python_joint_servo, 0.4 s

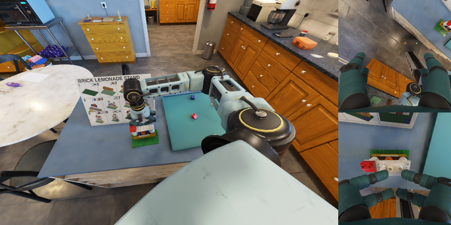R joints 70 47 -81 112 -104 91 3, 427 -158 150, -1 0 -100, -49 -87 1, 20, tips 19 -17 109, 19 19 109, -19 10 105, -19 -9 105. L joints 2 135 27 87 139 -113 108, 355 354 565, 0 0 -100, 0 -100 0, 112, tips 19 66 131, 19 -66 131, -19 -66 131, -19 66 131. Torso joints 804. Base. Head -41 52. Camera 109 -49 646, 46 -40 -79, -66 -75 0
right.servo_j([1.229, 0.822, -1.405, 1.954, -1.816, 1.581, 0.058])
right.gripper.move(0.020)
right.move_thumb(0.019, -0.017, 0.109)
right.move_index(0.019, 0.019, 0.109)
right.move_middle(-0.019, 0.010, 0.105)
right.move_ring(-0.019, -0.009, 0.105)
left.servo_j([0.036, 2.365, 0.473, 1.511, 2.419, -1.975, 1.883])
left.gripper.move(0.112)
left.move_thumb(0.019, 0.066, 0.131)
left.move_index(0.019, -0.066, 0.131)
left.move_middle(-0.019, -0.066, 0.131)
left.move_ring(-0.019, 0.066, 0.131)
torso.move(0.804)
base.move(0.000, 0.000, 0.000)
head.move(-0.722, 0.915)

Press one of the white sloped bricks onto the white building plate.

right.servo_j([1.210, 0.696, -1.428, 1.883, -1.861, 1.564, 0.130])
right.gripper.move(0.005)
right.move_thumb(0.019, -0.012, 0.105)
right.move_index(0.019, 0.009, 0.104)
right.move_ring(-0.019, -0.009, 0.104)
left.servo_j([0.038, 2.364, 0.474, 1.512, 2.421, -1.976, 1.884])
head.move(-0.719, 0.915)
